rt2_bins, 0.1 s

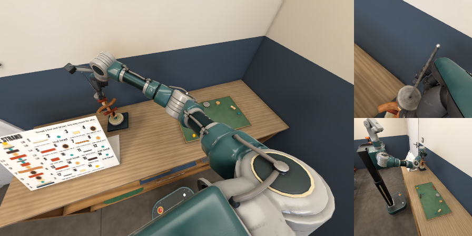R 701 114 267, -6 37 -93, 99 16 0, 34, tips 15 13 124, 14 79 126, 6 45 62, -10 43 56, -22 42 51. Base. Head -28 55. Camera 119 -35 687, 51 -27 -82, -46 -89 0

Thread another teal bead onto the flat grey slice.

0 128 128 128 128 128 128 158 128 128 128 128 128 128 128 127 131 128 128 130 128 128 129 128 128 128 128 128
